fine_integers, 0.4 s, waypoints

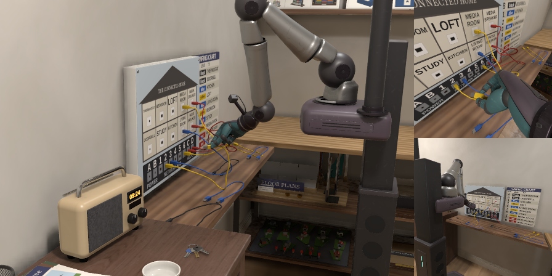R 472 19 195, 59 31 -74, 48 -88 1, 2, tips 16 34 124, 16 58 125, 7 45 63, -10 43 56, -22 42 51. Base. Camera -43 1598 624, 31 -92 -24, -95 -33 1
47247,1921,19514,-26968,-6944,-10418,193,1585,3424,12388,1584,5758,12546,683,4476,6253,-1000,4265,5618,-2156,4153,5102,0,0,0

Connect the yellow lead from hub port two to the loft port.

55311,-1472,28346,-29119,-1548,-11590,0,1960,6362,11102,2181,2900,11107,679,4481,6250,-1015,4255,5625,-2113,4144,5161,1,-2,0
